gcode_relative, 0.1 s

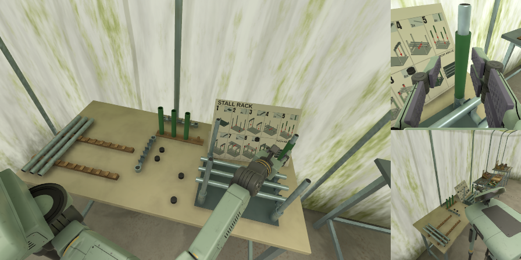R 903 -373 242, 97 -7 -22, -7 -100 1, 43. Base. Camera 313 -408 781, 57 44 -70, 67 -74 9

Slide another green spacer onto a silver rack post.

G91 G1 X-14.3 Y12.1 Z13.7 A0.1 B1.4 C1.7 S42.9
